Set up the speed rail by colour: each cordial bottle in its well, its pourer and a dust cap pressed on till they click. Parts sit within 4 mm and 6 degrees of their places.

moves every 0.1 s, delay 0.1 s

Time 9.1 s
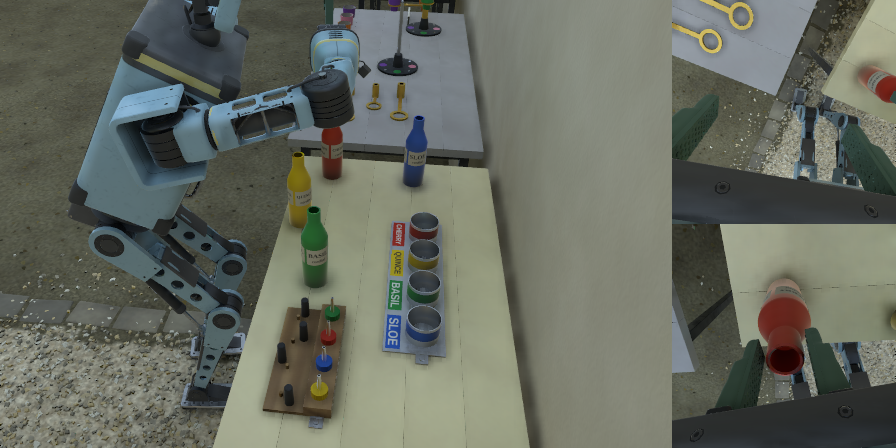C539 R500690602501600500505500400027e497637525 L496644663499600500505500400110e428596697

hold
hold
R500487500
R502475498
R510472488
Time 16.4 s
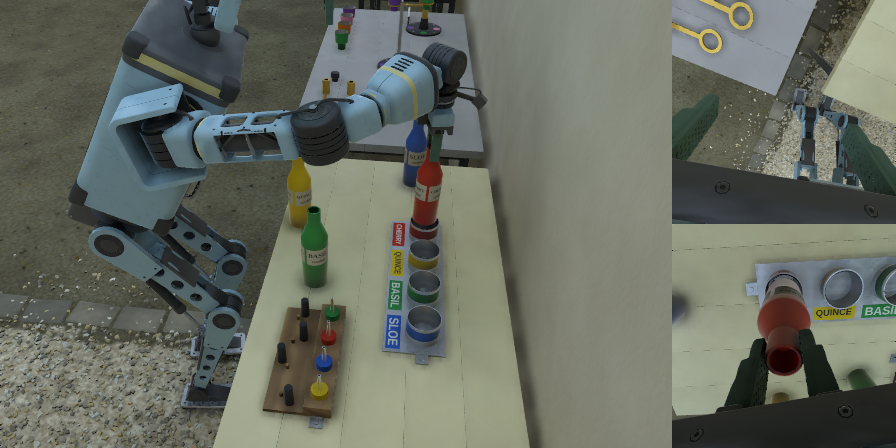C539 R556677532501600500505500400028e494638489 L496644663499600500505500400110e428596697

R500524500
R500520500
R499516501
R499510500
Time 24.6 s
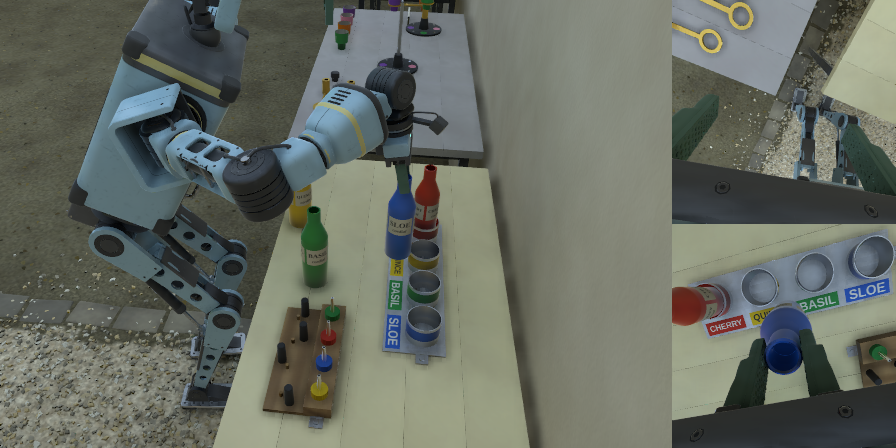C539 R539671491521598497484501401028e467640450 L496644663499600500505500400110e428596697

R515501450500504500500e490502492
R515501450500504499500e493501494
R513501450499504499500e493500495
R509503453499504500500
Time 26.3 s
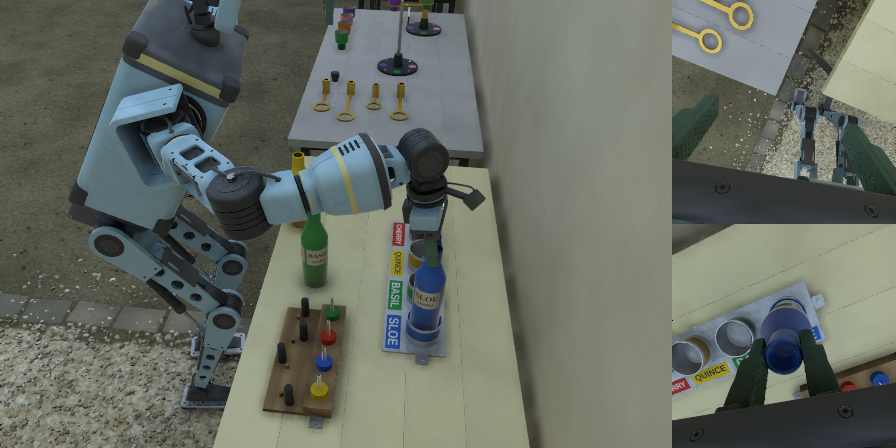C539 R547681452520598494471500404028e462645445 L496644663499600500505500400110e428596697

R500515501
R500510500
R500505500
hold
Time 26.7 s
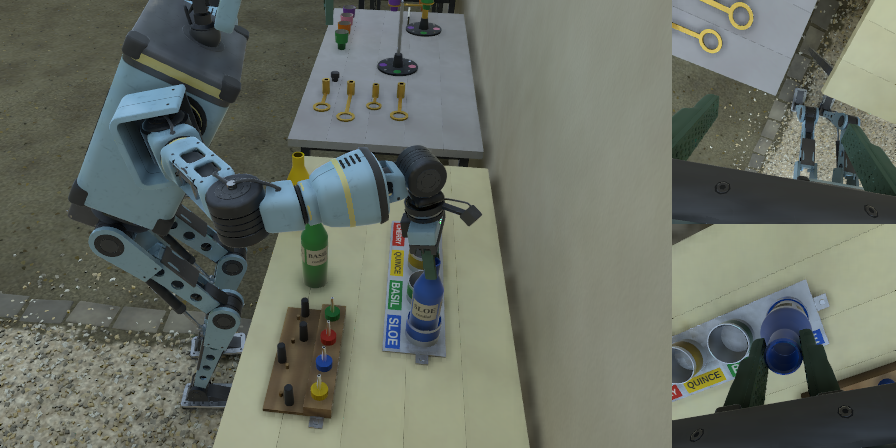C539 R547688452520598494471500404028e461647444 L496644663499600500505500400110e428596697

hold
R500502499501500500500
hold
R500500500500500500500
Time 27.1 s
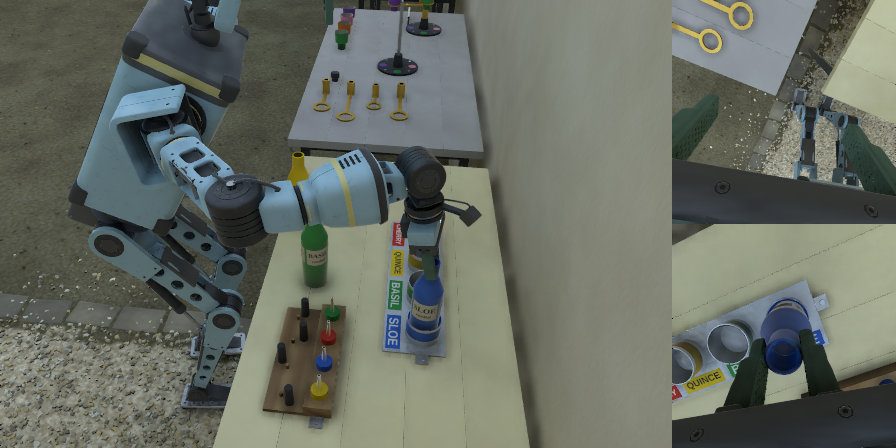C539 R547688452521598494471500404028e461647444 L496644663499600500505500400110e428596697

hold
hold
hold
R500500500500500500522
hold
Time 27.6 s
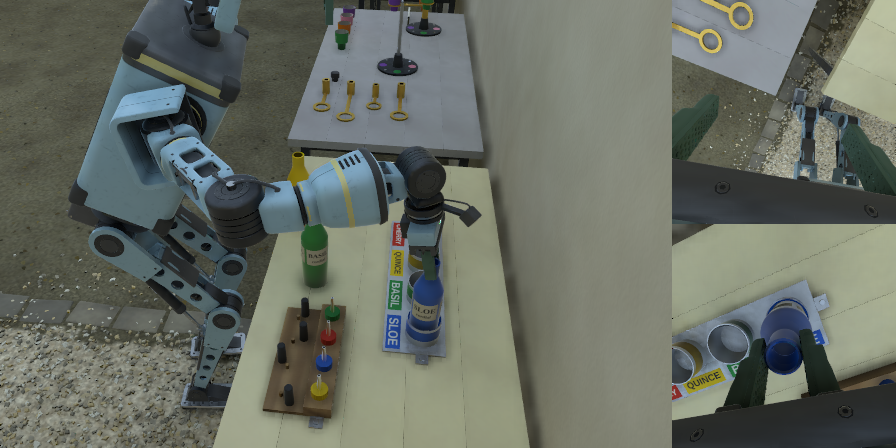C539 R547688452520598494471500404028e461647444 L496644663499600500505500400110e428596697

hold
hold
hold
hold
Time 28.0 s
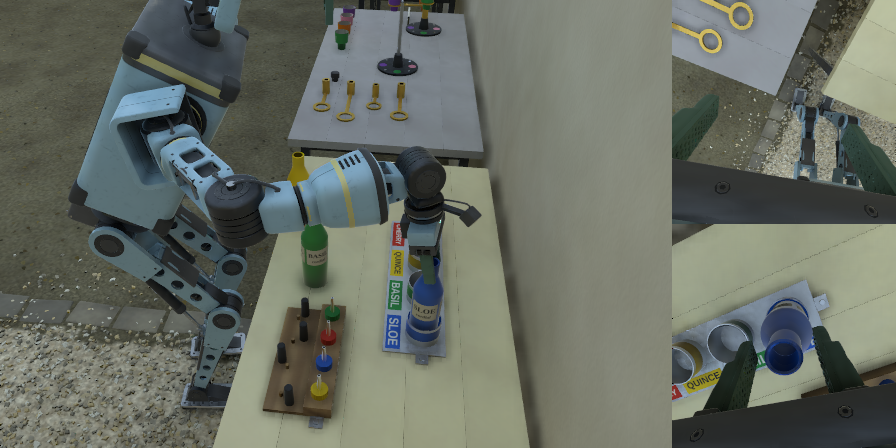C539 R547688452520598494471500404050e461647444 L496644663499600500505500400110e428596697

hold
R500484500
R499469502
R490469515501500501500
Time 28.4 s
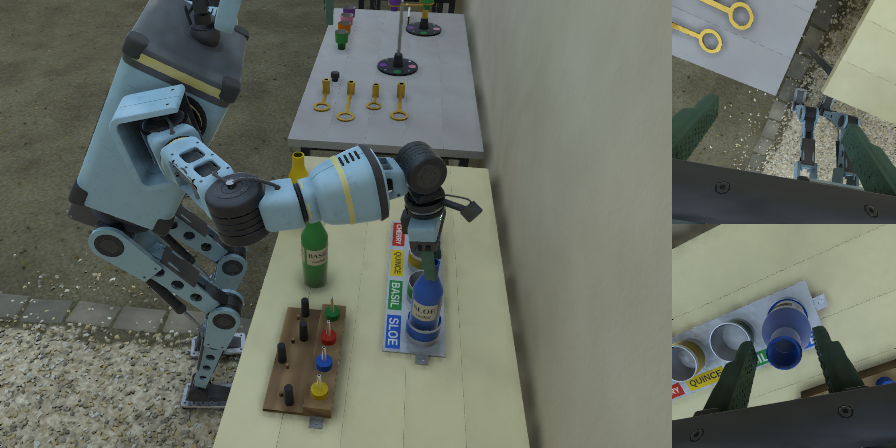C539 R547682452521598494471500404050e461645444 L496644663499600500505500400110e428596697

R479479529501500502500
R472487537501500503500
R470492541
R469495543501500503500
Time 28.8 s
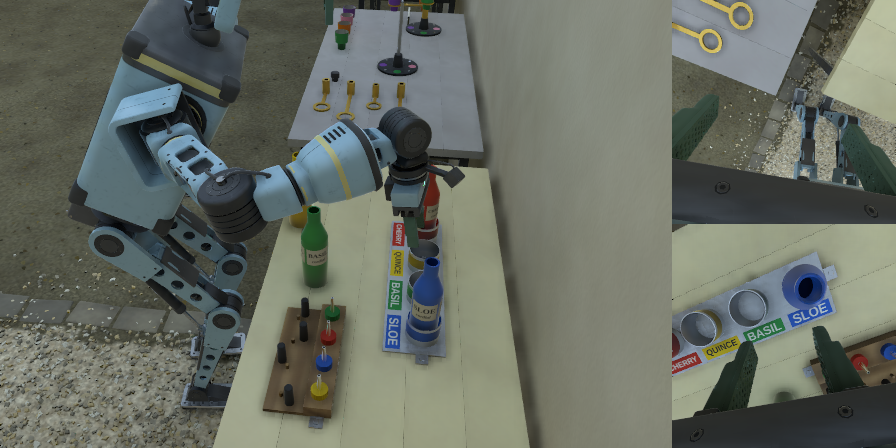C539 R536675468518598495471501404050e458644443 L496644663499600500505500400110e428596697

R468496544501500503500e497496499
R468497544501501503500e500494501
R468498544501501503500e502495502
R469498544501500503500e505494504
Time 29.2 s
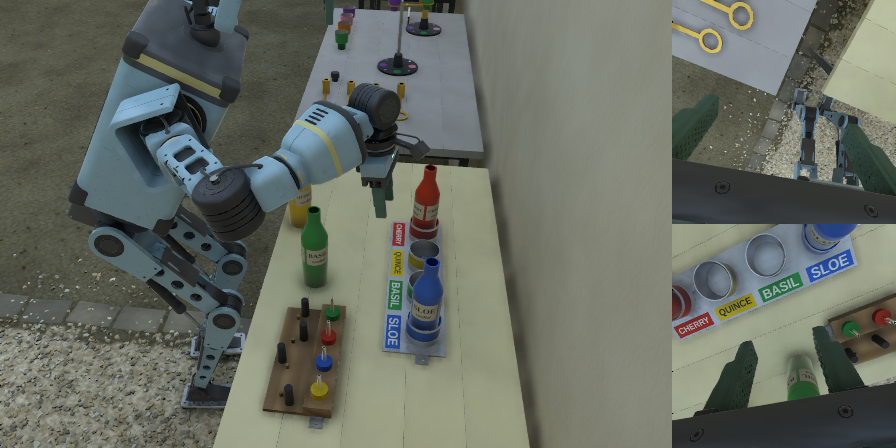C539 R522673487514599496470500405050e458642443 L496644663499600500505500400110e428596697

R468499544501500503500
R468499544501500503500
R468500544501500503500
R469502544502500503500
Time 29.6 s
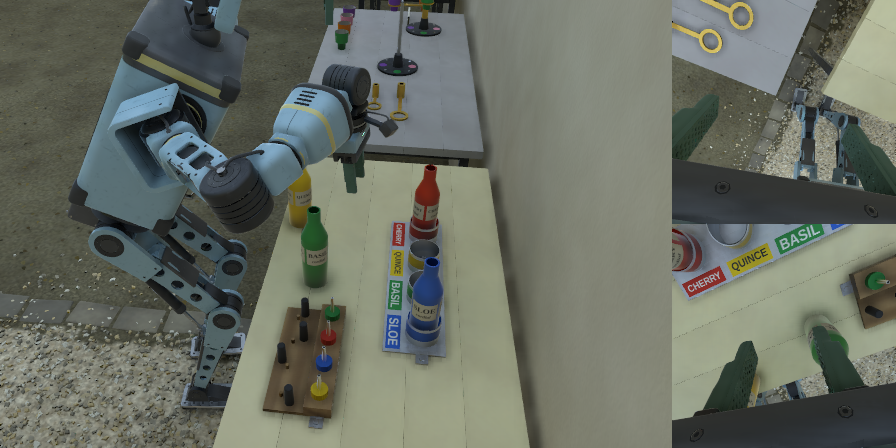C539 R508673506510599496470500404050e462639446 L496644663499600500505500400110e428596697

R469502544502500503500
R468503544501500503500e519488518
R468504544501500503500e521487522
R469506544501500503500e523488525
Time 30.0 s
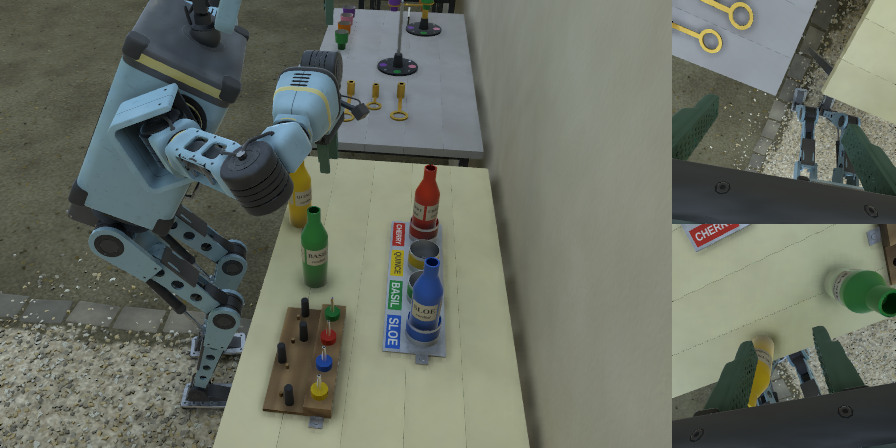C539 R496674523507600498470500404050e468636451 L496644663499600500505500400110e428596697

R470507543501500503500e524489528
R472509539501500503500e522490529
R475511534502500503500
R481510526502500503500
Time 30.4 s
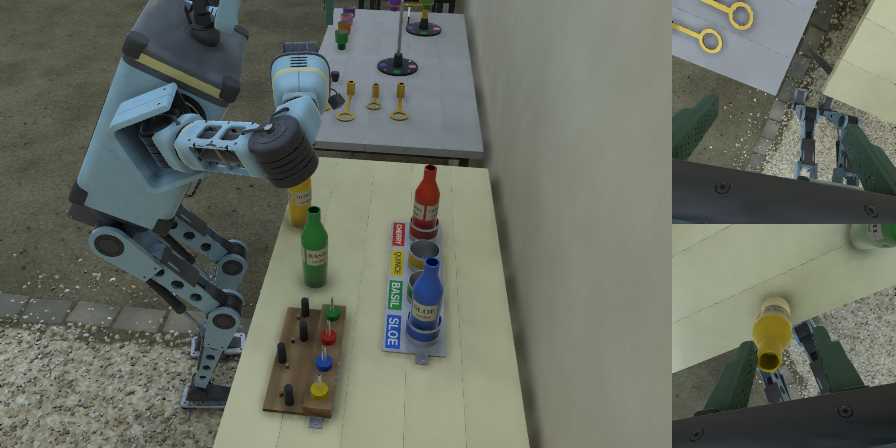C539 R484677541503600499470500404050e479631464 L496644663499600500505500400110e428596697

R488508517
R494505508
R498502502500500501500
R500500500
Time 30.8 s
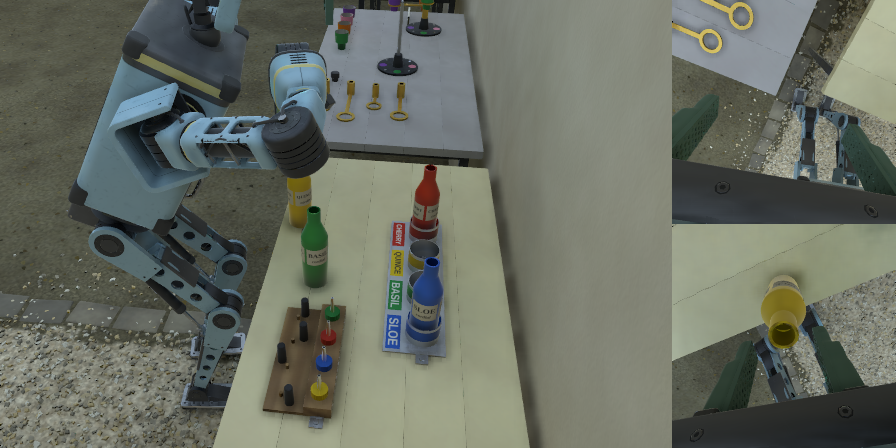C539 R479680547501600500470500405050e484631471 L496644663499600500505500400110e428596697

hold
R500502500
R501513500
R501524499
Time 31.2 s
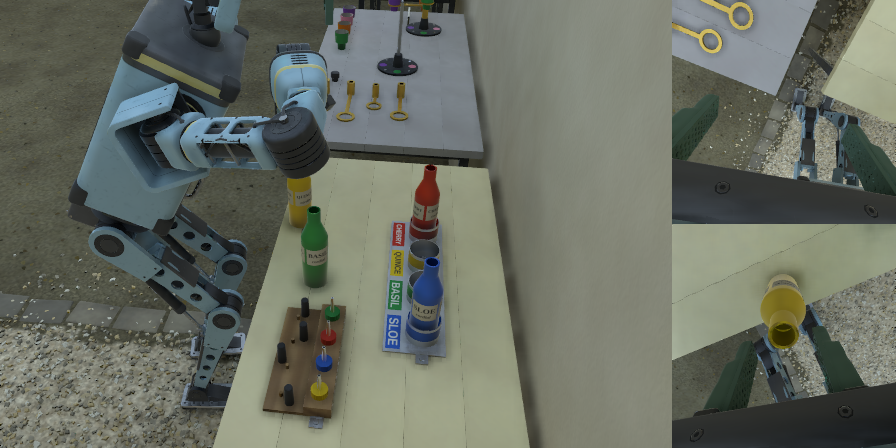C539 R479683548500600500470500405050e484632471 L496644663499600500505500400110e428596697

R501524499
R500517500
R500509500
hold
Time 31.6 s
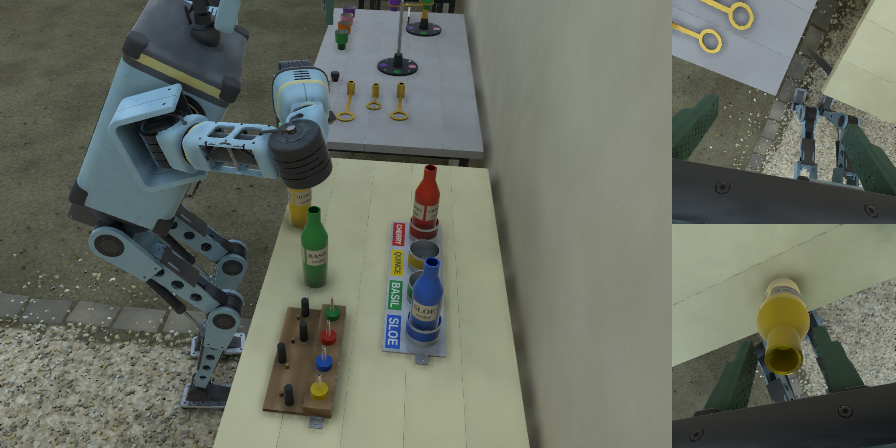C539 R480691547500600500470500405050e486637471 L496644663499600500505500400110e428596697

R500500500
R500499500501499500472
Re498497499
R500500500500500500500
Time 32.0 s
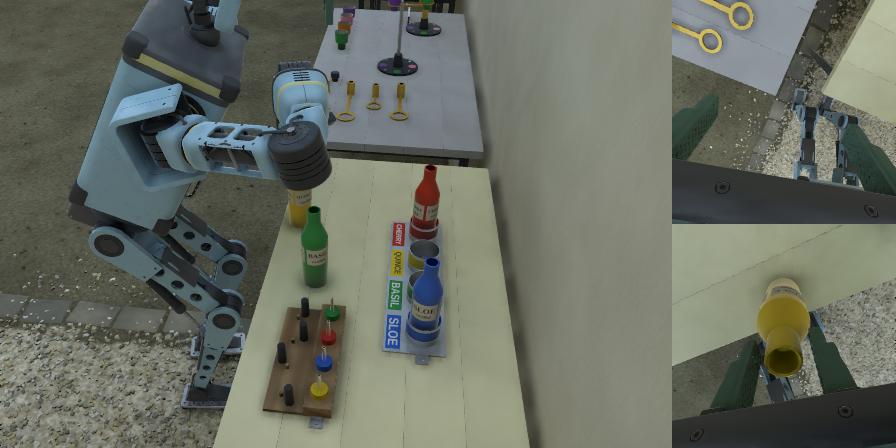C539 R480690547500600500471501404029e485637470 L496644663499600500505500400110e428596697

hold
hold
hold
R500488500
R503475499
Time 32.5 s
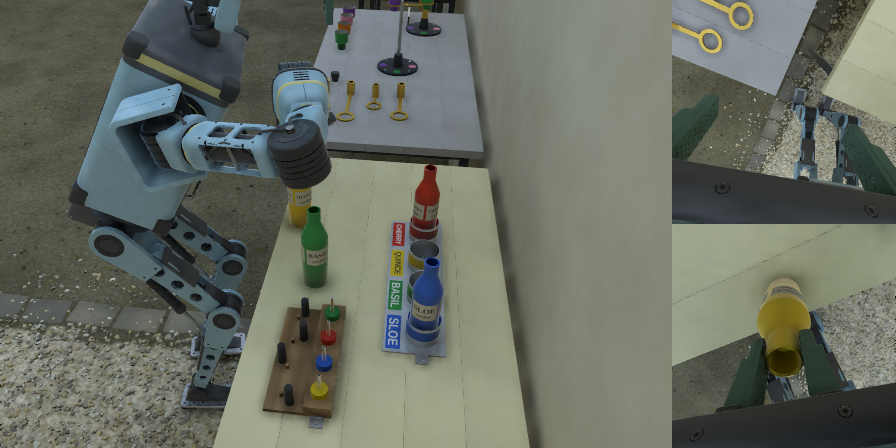C539 R480690547500600500471500404028e485636470 L496644663499600500505500400110e428596697

R515472492
R529474484
R540480477e488499484
R545485474e489501485
